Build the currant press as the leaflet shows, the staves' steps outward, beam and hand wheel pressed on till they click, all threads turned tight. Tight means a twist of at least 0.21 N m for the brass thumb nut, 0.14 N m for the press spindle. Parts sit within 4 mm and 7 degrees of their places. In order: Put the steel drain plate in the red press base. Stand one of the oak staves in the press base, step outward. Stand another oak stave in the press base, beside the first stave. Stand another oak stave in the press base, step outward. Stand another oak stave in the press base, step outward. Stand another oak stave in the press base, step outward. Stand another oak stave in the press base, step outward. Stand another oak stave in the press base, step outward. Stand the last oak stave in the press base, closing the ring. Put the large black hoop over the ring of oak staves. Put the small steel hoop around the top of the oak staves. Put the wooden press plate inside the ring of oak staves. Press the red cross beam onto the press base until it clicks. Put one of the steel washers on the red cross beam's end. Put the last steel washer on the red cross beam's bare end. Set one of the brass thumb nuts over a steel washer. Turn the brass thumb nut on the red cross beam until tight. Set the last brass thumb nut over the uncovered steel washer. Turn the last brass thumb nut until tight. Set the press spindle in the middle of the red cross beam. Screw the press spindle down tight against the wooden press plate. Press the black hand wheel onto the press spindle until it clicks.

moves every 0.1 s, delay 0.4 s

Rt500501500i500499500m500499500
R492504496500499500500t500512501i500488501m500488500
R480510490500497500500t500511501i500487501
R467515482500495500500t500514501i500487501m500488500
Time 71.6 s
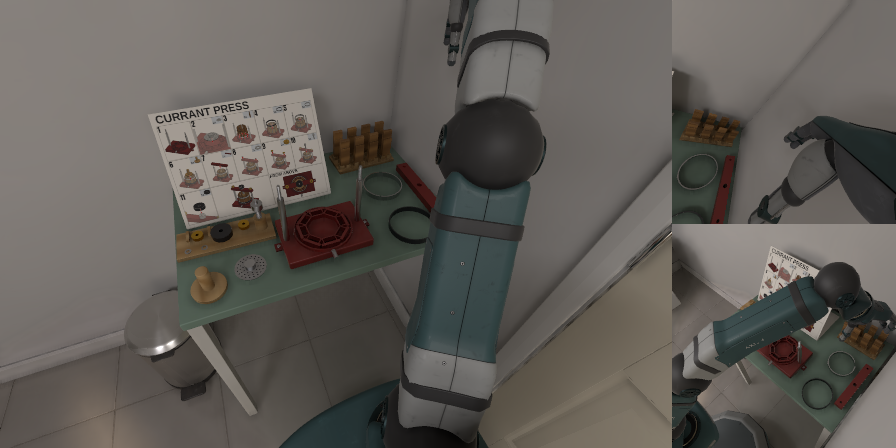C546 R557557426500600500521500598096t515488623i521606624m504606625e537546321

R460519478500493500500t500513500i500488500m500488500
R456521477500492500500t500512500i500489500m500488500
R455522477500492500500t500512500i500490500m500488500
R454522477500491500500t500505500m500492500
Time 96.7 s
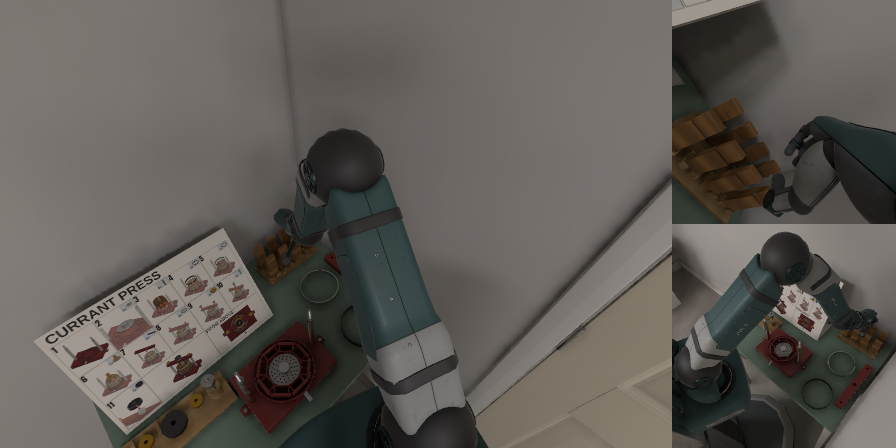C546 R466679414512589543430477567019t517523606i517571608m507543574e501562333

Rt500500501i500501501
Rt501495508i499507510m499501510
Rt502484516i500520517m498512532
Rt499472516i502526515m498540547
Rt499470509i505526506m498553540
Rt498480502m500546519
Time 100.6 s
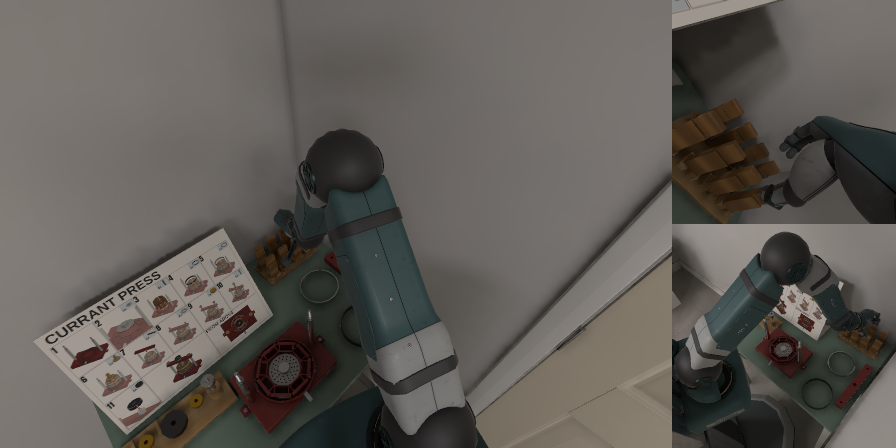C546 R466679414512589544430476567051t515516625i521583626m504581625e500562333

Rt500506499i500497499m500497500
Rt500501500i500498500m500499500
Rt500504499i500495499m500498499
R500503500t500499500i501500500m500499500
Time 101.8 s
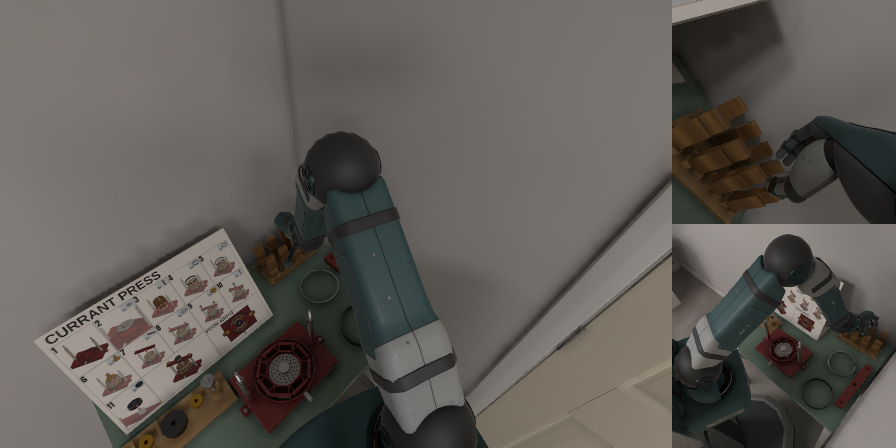C546 R466682414512589544430476567028t515526624i521568625m504568625e500563335

R500512500
R500517500
R500521500
R500524500
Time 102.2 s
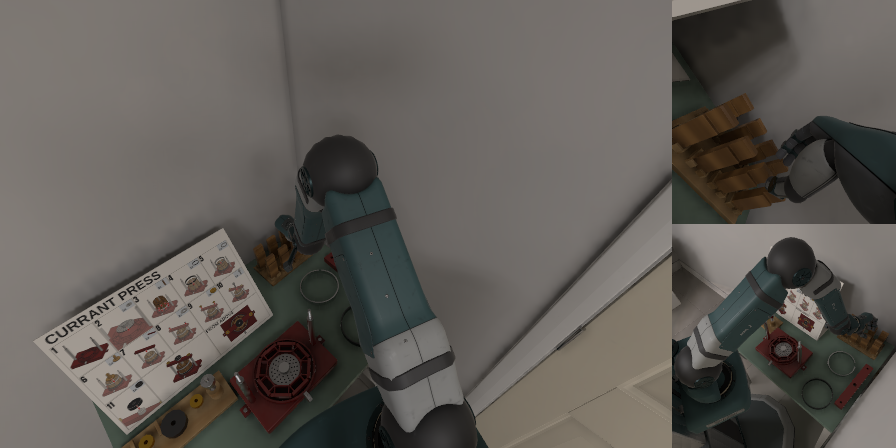C546 R466685415512589544430476567028t515526624i521569625m504568625e499566336

R500523500500500501500
R500519499
R500515500
R500511500500500500500
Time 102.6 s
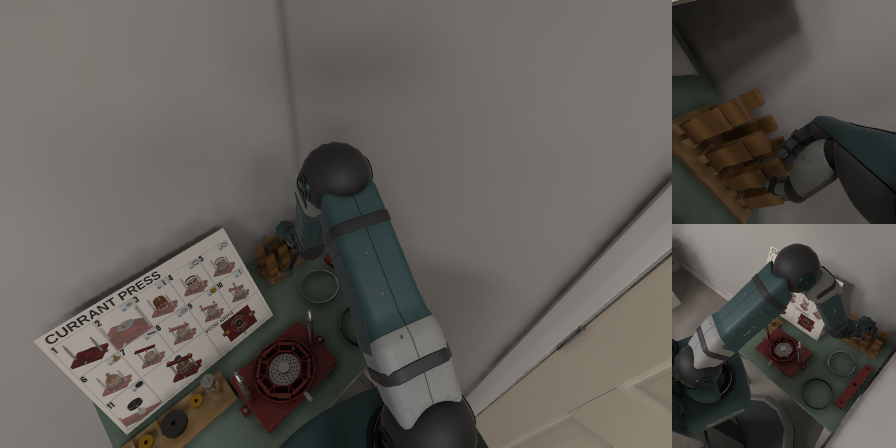C546 R466692415512589544430476567028t515526624i521569625m504568625e498571339

R500507500
R500504499
hold
hold
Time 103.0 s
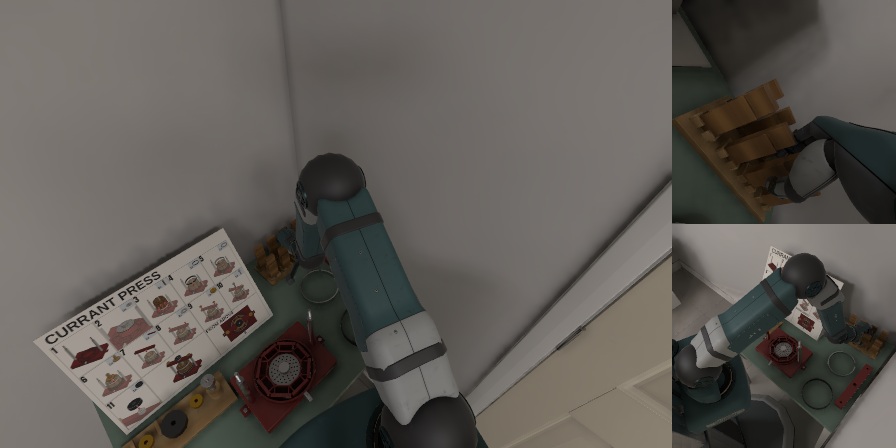C546 R466700415511589544430476567028t515526624i521569625m504568625e496577343

Rt500504500i500496500m500495500
hold
Rt500504500i500496500m500495500
Rt500504500i500496500m500495500
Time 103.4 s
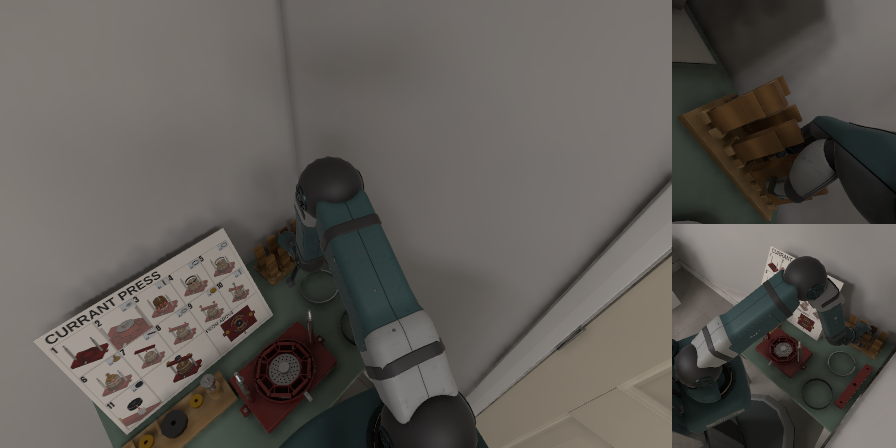C546 R466702414511589544430476567028t515526624i521569625m504568625e496579344

Ri500496500m500495500
Rt500503500i500496500m500495500
Rt500504500i500496500m500495500
Rt500499500i500496500m500499499
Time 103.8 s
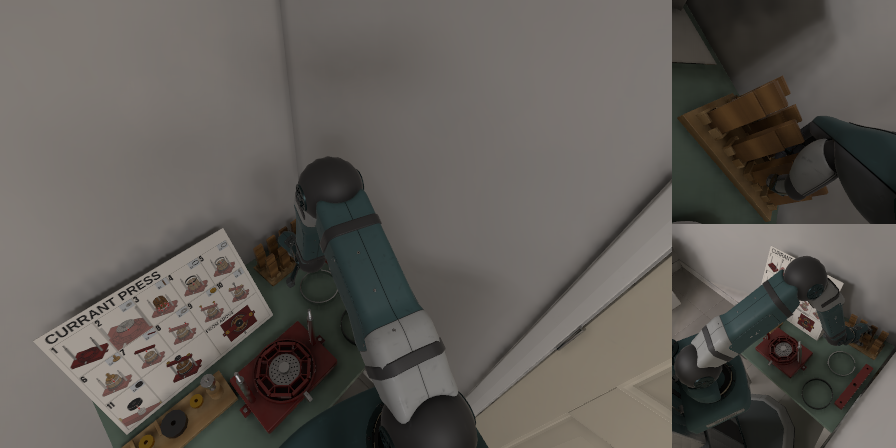C546 R466702414511589544430476567019t515530624i521564625m504563625e496579344

Ri500496500m500500499
Ri500495500
Ri500495500
Rt500505499i500499499m500499500
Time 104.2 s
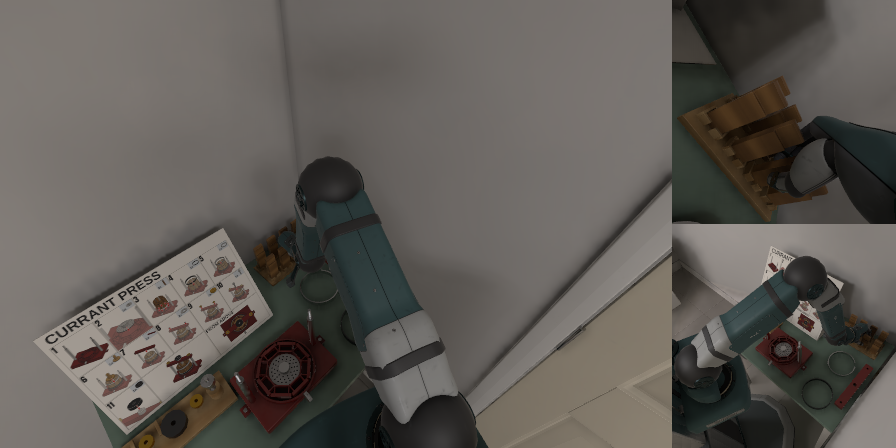C546 R466702414511589544430476567012t515532625i521560625m504559626e496579344

Rt501511497i500497498m500497499
Rt501515496i500495497m500496499
Rt501512497
Ri499493497m500496498
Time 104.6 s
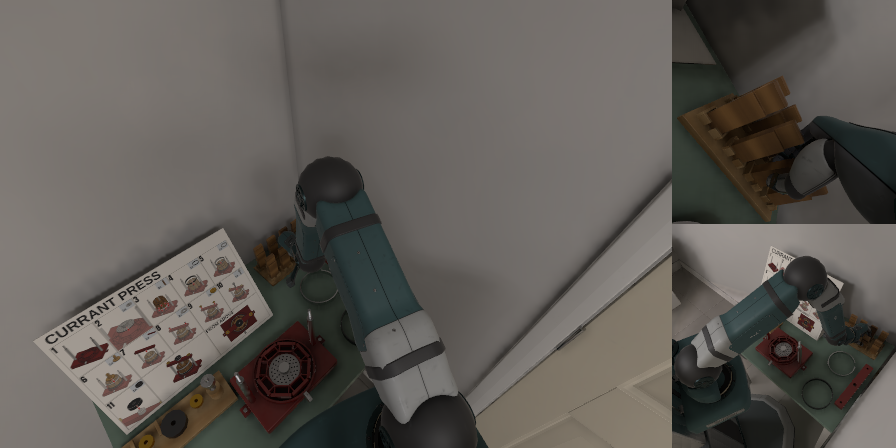C546 R466702414511589544430476567013t515530624i521556626m504559625e496579344

hold
hold
R502500500
R504500500
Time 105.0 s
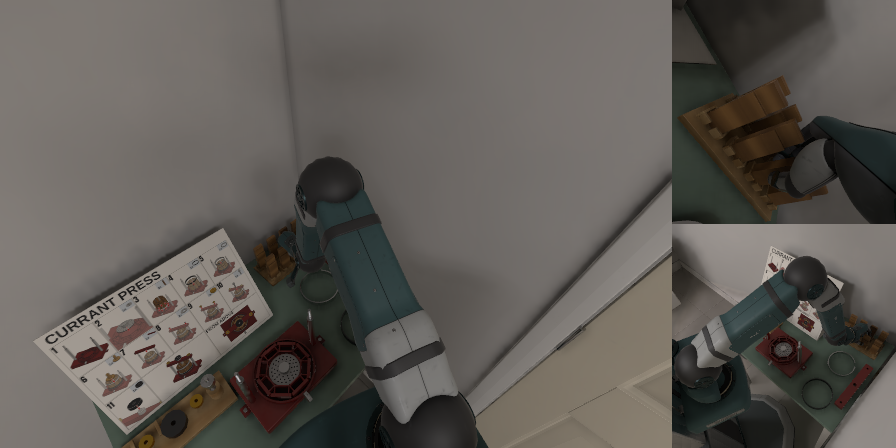C546 R466702414511589544430476567010t515533624i521557625m504559625e496579344

R507500499501500499500
R509500498501500499500
R510500497501500499500
R510501498501501499500
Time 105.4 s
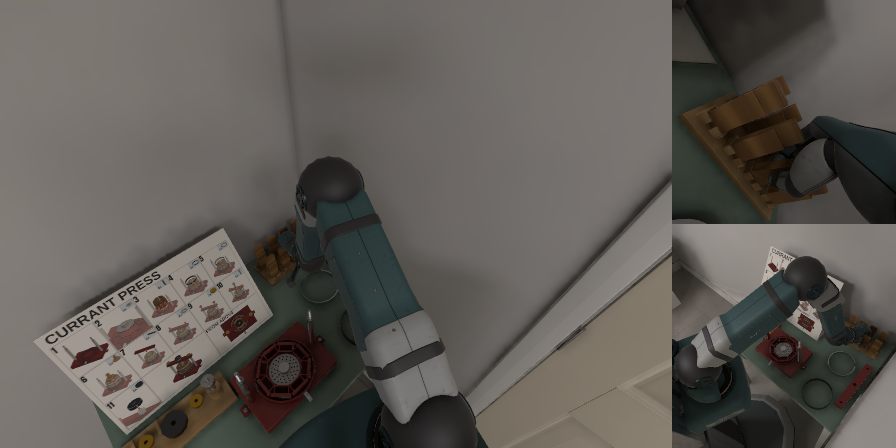C546 R466702414512589544430476567010t515533624i521557625m504558625e496579344

R508501499
R506501499500500499500
R504500499
hold
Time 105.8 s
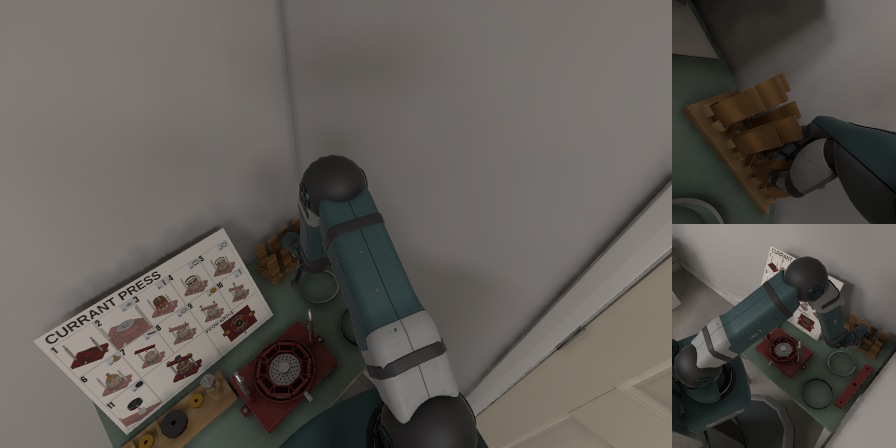C546 R470702413513588545430476567010t516533624i521557625m504558625e497578344

hold
hold
R502500499
R503500497
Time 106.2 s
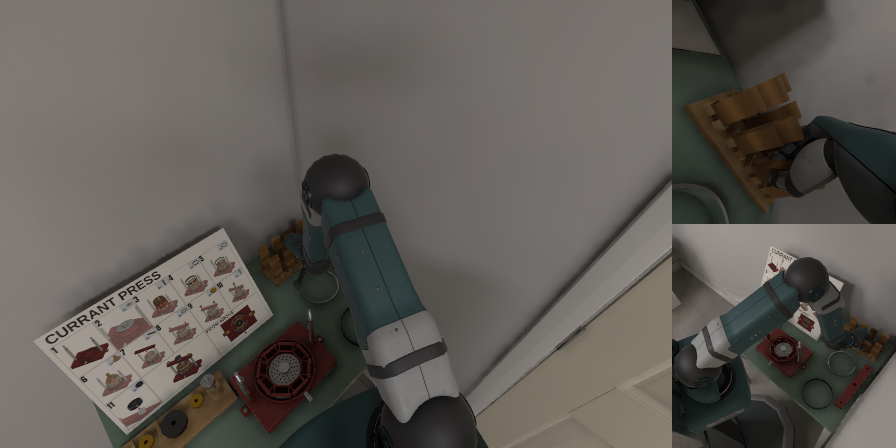C546 R472702413514588546430476567010t516533624i521557625m504558625e498578344

R503500498500500500500
R501500499
R498500500
R496500501
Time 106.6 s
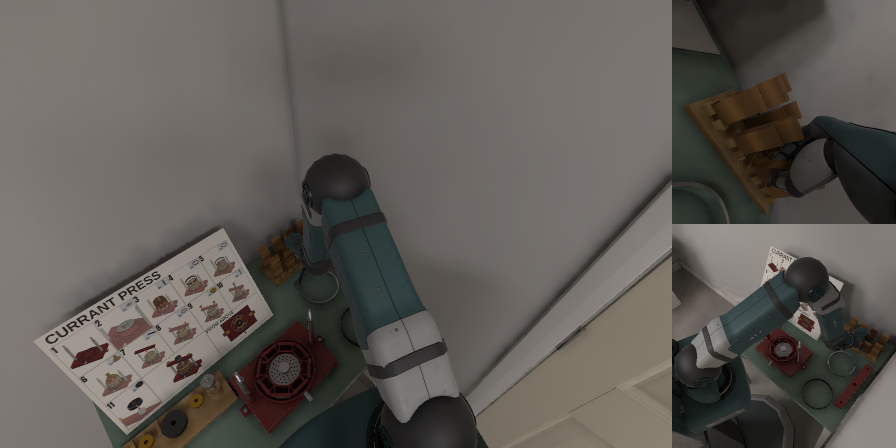C546 R472702413514588546430476567010t516533624i521557625m504558625e498578344

R495500501499500501500
R495500501498501502500
R497499501
hold
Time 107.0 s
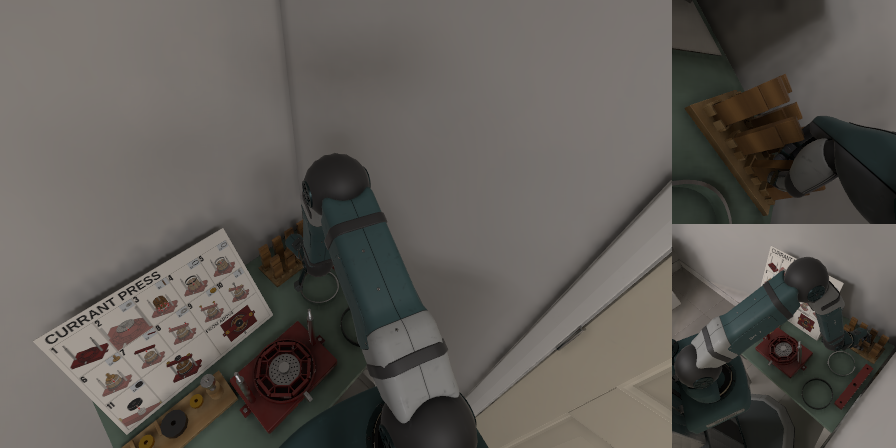C546 R472702412514588546430476567010t516533624i521557625m504558625e498578344

hold
hold
Rt500505498i500496499m500498499
Rt499500500i500499500m500499500
